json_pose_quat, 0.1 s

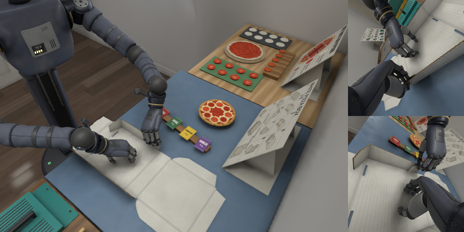R 625 -53 17, 0 0 -100, 40 92 0, 46, tips 15 16 124, 21 78 125, 3 77 125, -12 78 122, -28 80 109. L 679 84 55, 30 7 -95, -21 98 0, 3, tips 15 -42 120, 21 -59 123, 4 -61 122, -12 -63 122, -28 -65 110. Base. Camera 1118 -333 821, -44 54 -72, 75 66 3
{"right": {"position": [0.625, -0.053, 0.017], "rotation": [0.000, -0.203, -0.979, -0.002], "gripper": 0.046, "thumb": [0.015, 0.016, 0.124], "index": [0.021, 0.078, 0.125], "middle": [0.003, 0.077, 0.125], "ring": [-0.012, 0.078, 0.122], "little": [-0.028, 0.080, 0.109]}, "left": {"position": [0.679, 0.084, 0.055], "rotation": [0.156, -0.104, 0.982, 0.018], "gripper": 0.003, "thumb": [0.015, -0.042, 0.120], "index": [0.021, -0.059, 0.123], "middle": [0.004, -0.061, 0.122], "ring": [-0.012, -0.063, 0.122], "little": [-0.028, -0.065, 0.110]}, "base": [0.000, 0.000, 0.000]}

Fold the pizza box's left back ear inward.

{"right": {"position": [0.625, -0.054, 0.008], "rotation": [0.002, -0.205, -0.979, -0.001], "gripper": 0.043, "thumb": [0.014, 0.020, 0.124], "index": [0.021, 0.079, 0.126], "middle": [0.003, 0.078, 0.125]}, "left": {"position": [0.678, 0.081, 0.051], "rotation": [0.147, -0.087, 0.985, 0.013], "gripper": 0.000, "thumb": [0.020, -0.063, 0.109], "index": [0.020, -0.045, 0.118], "middle": [0.004, -0.057, 0.122], "little": [-0.028, -0.065, 0.109]}}
